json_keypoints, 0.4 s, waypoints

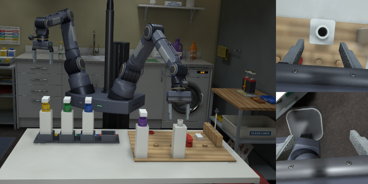R 307 -259 356, 0 0 -100, 0 -100 0, 110. L 426 630 191, 30 17 -94, 49 -87 0, 70. Base. Camera 1867 1034 635, -90 -38 -22, -40 91 5
{"right": {"points": [306.8, -258.8, 476.2, 306.7, -193.8, 356.2, 306.5, -323.8, 356.2]}, "left": {"points": [389.7, 609.4, 303.2, 448.3, 590.5, 190.8, 403.9, 668.8, 190.5]}, "base": [0.0, 0.0, 0.000]}

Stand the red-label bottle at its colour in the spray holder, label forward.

{"right": {"points": [307.0, -258.5, 476.2, 306.9, -193.5, 356.3, 306.8, -323.5, 356.2]}, "left": {"points": [406.5, 619.0, 250.2, 465.2, 600.3, 137.9, 420.7, 678.6, 137.6]}, "base": [0.1, -0.1, 0.000]}
